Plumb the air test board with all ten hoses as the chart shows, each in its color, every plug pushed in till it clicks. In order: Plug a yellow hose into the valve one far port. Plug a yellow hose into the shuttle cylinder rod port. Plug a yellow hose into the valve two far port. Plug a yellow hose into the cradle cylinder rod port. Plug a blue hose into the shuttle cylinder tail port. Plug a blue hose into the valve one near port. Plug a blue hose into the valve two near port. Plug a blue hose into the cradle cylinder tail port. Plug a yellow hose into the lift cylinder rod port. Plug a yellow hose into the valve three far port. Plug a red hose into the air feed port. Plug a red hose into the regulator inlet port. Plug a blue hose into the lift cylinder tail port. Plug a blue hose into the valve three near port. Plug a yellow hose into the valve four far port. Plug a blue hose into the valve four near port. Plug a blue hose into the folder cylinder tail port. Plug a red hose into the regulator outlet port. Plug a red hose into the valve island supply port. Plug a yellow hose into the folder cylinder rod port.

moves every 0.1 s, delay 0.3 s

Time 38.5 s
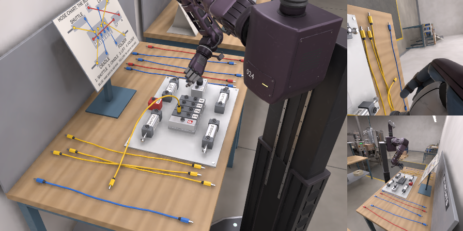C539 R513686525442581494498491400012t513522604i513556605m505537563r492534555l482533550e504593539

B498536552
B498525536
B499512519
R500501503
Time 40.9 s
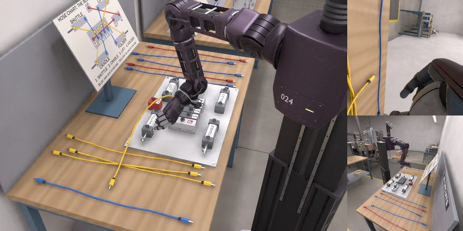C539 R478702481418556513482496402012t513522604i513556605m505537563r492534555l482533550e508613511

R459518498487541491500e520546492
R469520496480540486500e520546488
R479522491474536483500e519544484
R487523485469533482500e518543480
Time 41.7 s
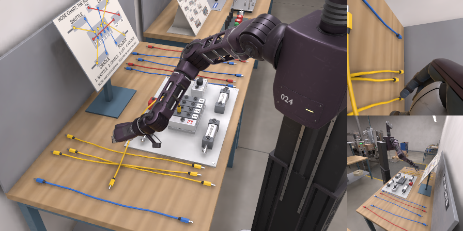C539 R449719478478586545404490472012t513522604i513556605m505537563r492534555l482533550e524649503

R496505471464516494500e513524475
R496502475468514496500e511520478
R497500480473512498500e509516481
R497498485479509500500e507511484
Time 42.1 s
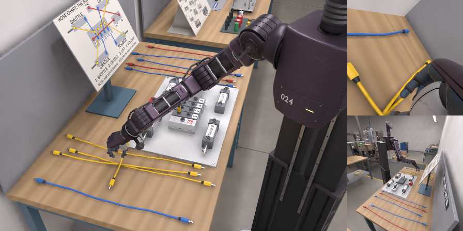C539 R448725465500600497400500503012t513522604i513556605m505537563r492534555l482533550e530660492

R498498490485507500500e505508488
R499499493491504500500e503505492
R500499497496502500500
R500499499
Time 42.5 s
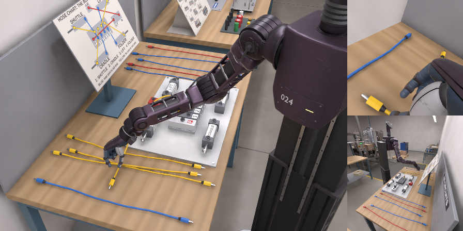C539 R446725456499593463402506517012t513522604i513556605m505537563r492534555l482533550e533665486

hold
hold
R500508496t500498500i500502500
R499516494501501500500
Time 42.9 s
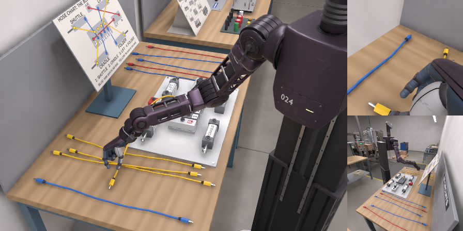C539 R446724455498590457402507520012t513522604i513556605m505537563r492534555l482533550e533666485

R498520492501502500500
R497520492501502500500
R497520492501502500500
R498520493
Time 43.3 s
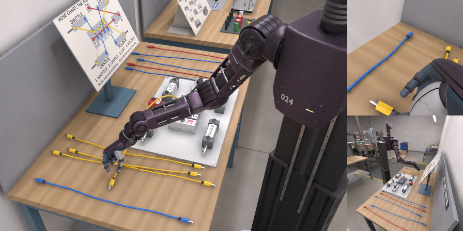C539 R445730453498591458403507521015t513520604i513558605m505537563r492534555l482533550e532667481

R499519493501501500500
R500517494
R501510495
hold
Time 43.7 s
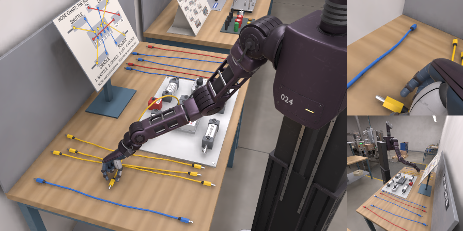C539 R444738451497591459403507523015t513520604i513558605m505537563r492534555l482533550e528668475

R503508497i499503501
Ri499503501
Ri499504501
Rt500505500i499499501
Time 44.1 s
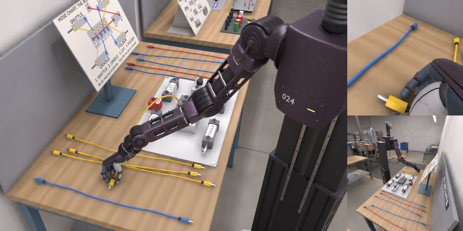C539 R443739450495591459403505524014t513520604i513556605m505537563r492534555l482533550e527668473

hold
Rt500505500
Rt500505500i500497501
Rt500504500
Rt499504500i500497501
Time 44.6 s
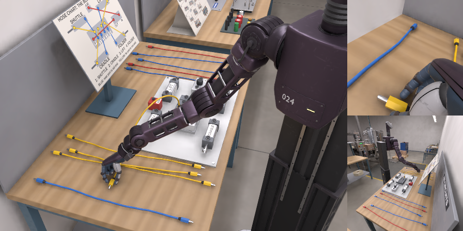C539 R443738450495591459403505524009t513524604i513554605m505537563r492534555l482533550e526668473

Rt500504500i501495500
Rt500505500i501494500
Rt501511496i502488496m500500499r500500499
Rt503522490i504477489m500500497r500500497l500500498
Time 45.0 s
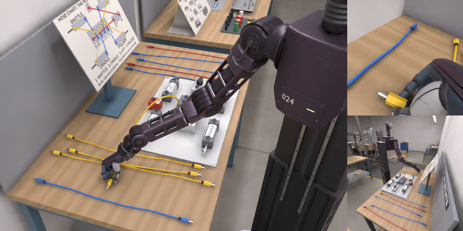C539 R443738450495591459403505524004t513528605i513553606m505537563r492534555l482533550e526668473

Rt504530483i506469482
Rt504529485m500500497l501500498
Ri506470484m500500497r500500498l501501498
Rr500500498
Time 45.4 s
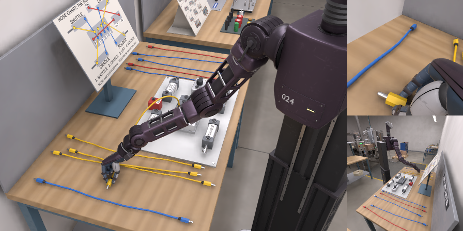C539 R442738450495591459403505524001t513531604i513551605m505537561r492534554l482533549e526668473

Rm500500497r500500498l500500498
hold
Rm500500497r499500498l500500498
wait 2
Rm500500498r500501498l500501499
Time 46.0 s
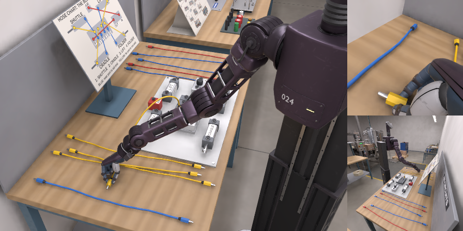C539 R443738450495591459403505524001t513531604i513551605m505537555r492534550l482533545e526668473

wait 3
Rm500501499r500501499l500501499
R506505496
R506501496
R505490497
R503473498
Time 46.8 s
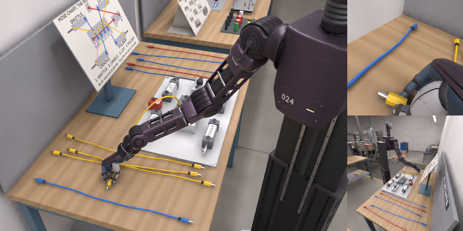C539 R443738450495591459403505524001t513531604i513551605m505538552r492536547l482535543e527668473

R501467500t503526487i505473486
R502479500t502522490i504477489
Rt503525488i505474487
Rt502518493i503481492
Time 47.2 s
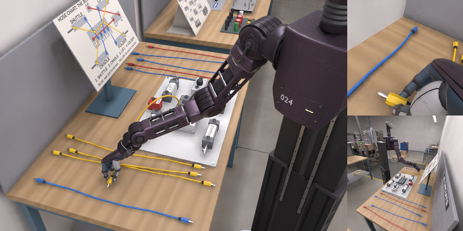C539 R444731449497591459403507523001t513531604i513551605m505538552r492536547l482535543e531669477

Rt502513496i502485495
Rt502513495
hold
Rt504514495
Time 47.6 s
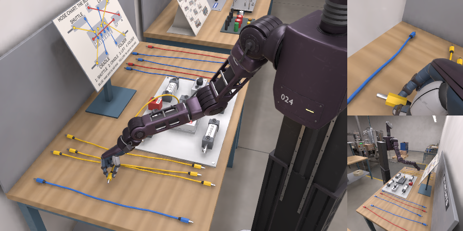C539 R444729449497591459403507523001t512531604i518551606m505538552r492536547l482535543e531669477

hold
hold
hold
R503488502
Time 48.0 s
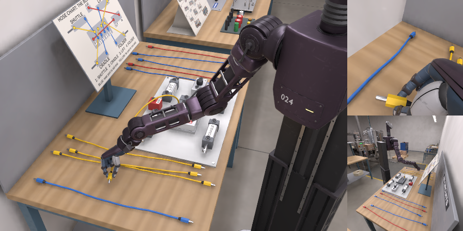C539 R444729450497591459403507523002t512530604i515551606m505538552r492536547l482535543e531669477

R505476506
R509464511501499501500
R511456514t505517493i501482493
R515447519503498500500t505520492i502479491
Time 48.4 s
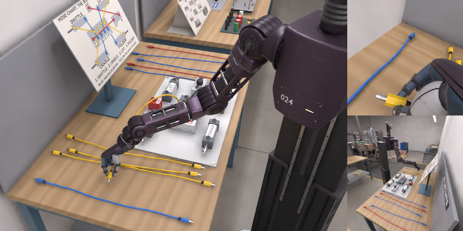C539 R445725451497591459403507523002t512530604i515551606m505538552r492536547l482535543e533668480

R517443522504497500500t506523489i503477489
R519440526505496500500t504526487i505474487
R520441528506496501500t504529485i506472485
R522442530507495501500i506470484
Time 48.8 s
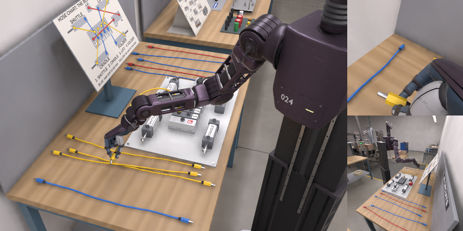C539 R450705458497593463402505521002t514530604i513551605m505538552r492536547l482535543e539664492

R523445532509495501500t502529485e509461544
R524448536511493501500e511447551
R524451539513492501500e515447545
R525459542517489501500
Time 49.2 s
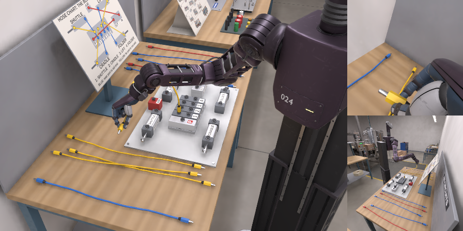C539 R459682471497596472401501516001t515531604i513551605m505538552r492536547l482535543e544654507

R526468543522487502500e527474519
R521487537527486504500
R515506529530487505500
R508526519532490506500e518513493
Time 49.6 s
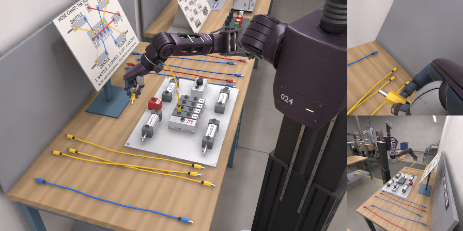C539 R469665489497600494400497502001t515531604i513551606m505538552r492536547l482535543e552637521

R503540511532494507500t500522490i504476489e515528484
R500553507530497509500t499517493i503481492
R500562508527499509500t500520491i504478490
R501566510523500508500t501523489i505475487
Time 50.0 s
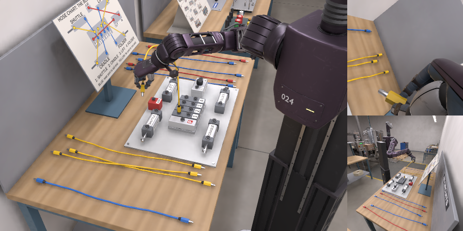C539 R473673500487593535401492485001t515531604i513551606m505538552r492536547l482535543e560640519

R500565512519500507500t502526487i506472486
R500557514513499505500t502529485i506470483
R500548514508499503500e503520478
R500536513505500502500e499513486
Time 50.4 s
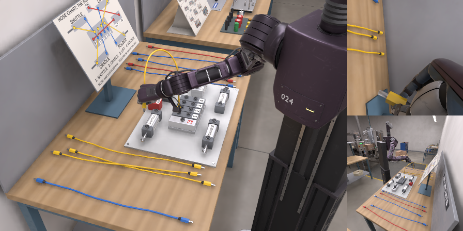C539 R472697505478574563403487481001t514531604i513551605m505538552r492536547l482535543e566655507

R500526510
R500514506
R500505501500500500500t504522490i504477489
R500500499t504514495i502485494r500501499
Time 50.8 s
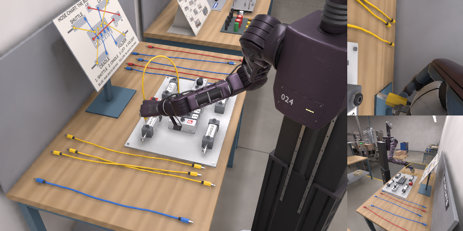C539 R472713511475568569403486479001t511531604i514551605m505538552r492536547l482535543e567661500

Rt505513496i502486495
hold
Rt504514495
hold
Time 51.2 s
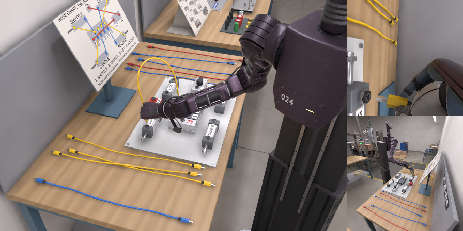C539 R472714512475568569403486479002t511530604i514551605m505538552r492537546l482535543e567662499

hold
hold
hold
R499503500501500499500
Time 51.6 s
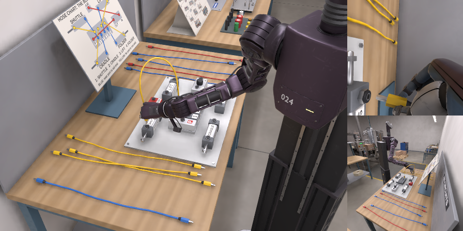C539 R472714512475568569403486479002t512530604i514551606m505538552r492537546l482535543e567662499

R498507501501500497500
R498506500
hold
Rt504514495
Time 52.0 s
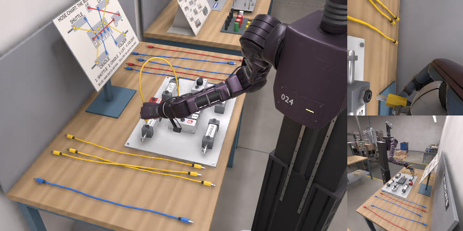C539 R472715512476568570403488479002t512530604i514551606m505538552r492537546l482535543e566662499

hold
hold
hold
R500500499
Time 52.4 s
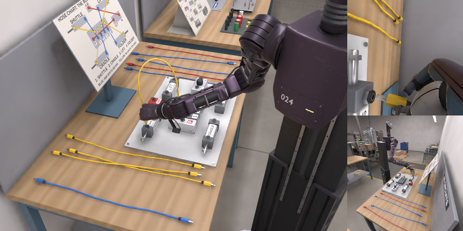C539 R472716512477568570403489479002t512530604i514551606m505538552r492537546l482535543e565662499

hold
hold
R501500499
hold
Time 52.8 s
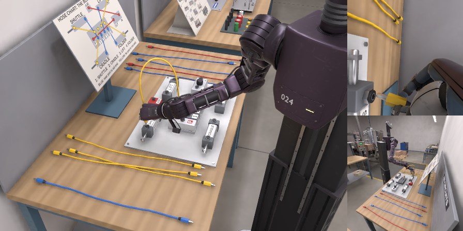C539 R472716512477568570403489479002t513530604i514551606m505538552r492537546l482535543e565662499

R502501500
R501503499
R501504498
R501504497
R501504497t505516494i502484494
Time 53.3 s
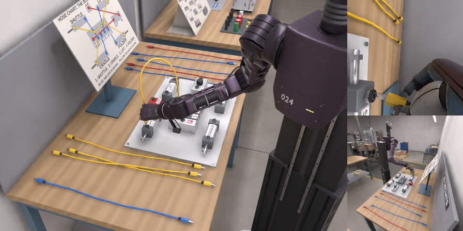C539 R472717513477568570403489479002t513530604i514551606m505538552r492537546l482535543e565662499

Rt504514495i501486495
R500502497t505516494i502484494
R501502496t505519492i503481492
R502502494t506522490i504478490
